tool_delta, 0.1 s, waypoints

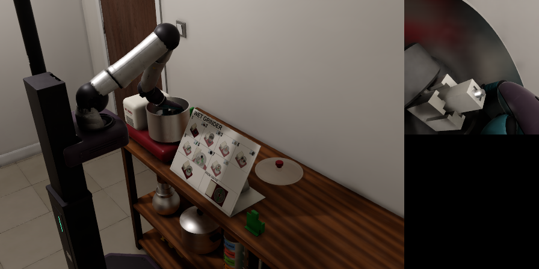R -152 901 1679, 17 96 -22, 78 0 62, 70, tips 16 5 125, 24 90 126, 7 90 125, -10 43 56, -22 42 51. Base. Camera 1054, -1 50 87, 100 3 0

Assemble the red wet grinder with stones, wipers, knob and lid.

R500500501500500500487t501500500i500499500m500499500r500500499l501499501 B500501500
